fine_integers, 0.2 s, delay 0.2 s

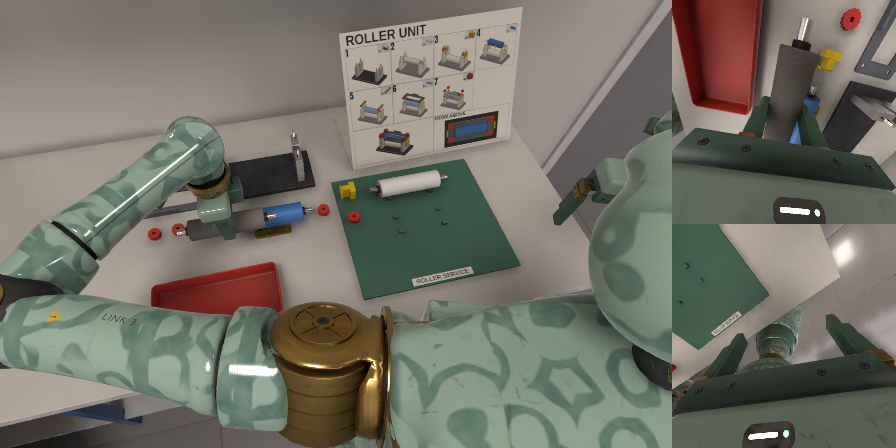R 350 -176 1067, -1 0 -100, -9 -100 0, 110. L 358 454 973, 0 0 -100, 96 29 0, 39. Base. Camera -5 225 1584, 52 3 -85, 7 -100 0
35021,-17638,106740,-31340,1365,92,11000,35756,45374,97307,-18653,-25221,-35,3907,0,0,0

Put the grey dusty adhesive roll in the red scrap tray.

35019,-17661,106743,-31348,1364,75,11000,26864,46206,95311,-18564,-25335,86,2923,-2,-5,-1
